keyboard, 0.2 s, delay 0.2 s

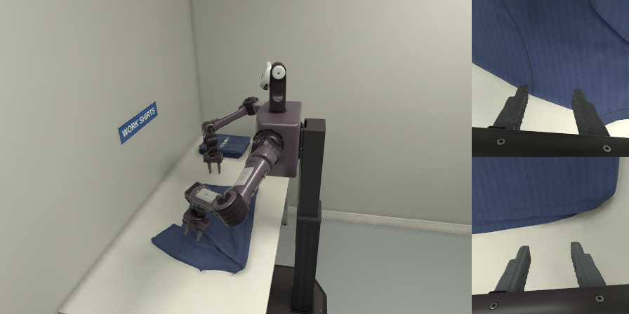R -168 1009 1730, 4 100 -1, -98 4 19, 46. L -236 998 1146, -28 95 11, 89 30 -36, 50. Base. Camera 1909, -2 47 88, 100 4 0

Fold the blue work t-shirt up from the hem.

R> a11 r1 s3 L> a25 w13 q2 l2
